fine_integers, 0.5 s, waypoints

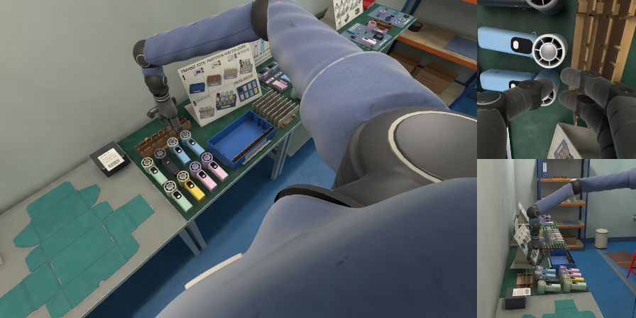R 839 -272 924, -2 0 -100, 100 9 -2, 7, tips 0 -16 176, 15 14 178, -15 14 178. Base. Camera 113 -53 1719, 42 -36 -83, -64 -77 0
83886,-27181,92405,-21055,-23130,230,733,0,-1562,17625,1517,1420,17762,-1517,1421,17764,0,0,0

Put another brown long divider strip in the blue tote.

92411,-19889,90416,-21081,-23144,389,771,0,-1588,17636,1517,1349,17755,-1517,1351,17757,0,0,0
